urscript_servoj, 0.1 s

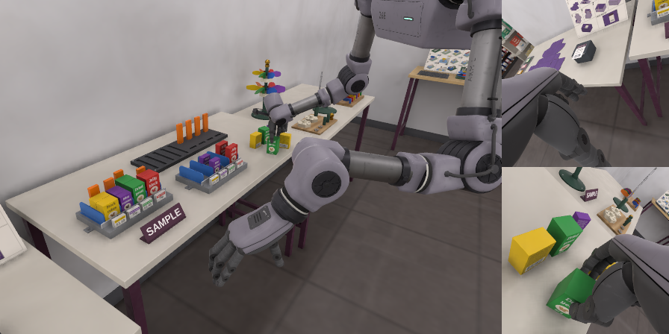R joints -13 20 77 -12 -83 122, 241 -527 73, 0 0 -100, -46 -89 0, 41, tips 15 19 124, 23 75 125, 5 74 125, -11 40 65, -27 38 59. L joints 0 21 100 19 -62 4, 487 386 220, 0 0 -100, -100 0 0, 96, tips 15 12 123, 26 -105 124, 5 -106 125, -16 -106 122, -40 -102 103. Torso joints 740. Base. Camera 562 820 660, -14 -87 -47, -99 14 4
servoj([-0.2224, 0.3506, 1.3492, -0.2151, -1.4482, 2.1347]) # right
rq_move(146) # right
set_thumb([0.015, 0.019, 0.124]) # right
set_index([0.023, 0.075, 0.125]) # right
set_middle([0.005, 0.074, 0.125]) # right
set_ring([-0.011, 0.040, 0.065]) # right
set_little([-0.027, 0.038, 0.059]) # right
servoj([-0.0019, 0.3689, 1.7425, 0.3313, -1.0845, 0.0698]) # left
rq_move(0) # left
set_thumb([0.015, 0.012, 0.123]) # left
set_index([0.026, -0.105, 0.124]) # left
set_middle([0.005, -0.106, 0.125]) # left
set_ring([-0.016, -0.106, 0.122]) # left
set_little([-0.040, -0.102, 0.103]) # left
set_torso([0.740])
set_base([0.000, 0.000, 0.0000])

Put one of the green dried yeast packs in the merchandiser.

servoj([-0.2309, 0.3572, 1.3745, -0.2079, -1.4655, 2.1326]) # right
rq_move(188) # right
set_thumb([0.016, 0.029, 0.122]) # right
set_index([0.022, 0.069, 0.124]) # right
set_middle([0.005, 0.069, 0.124]) # right
set_ring([-0.011, 0.040, 0.063]) # right
set_little([-0.027, 0.038, 0.056]) # right
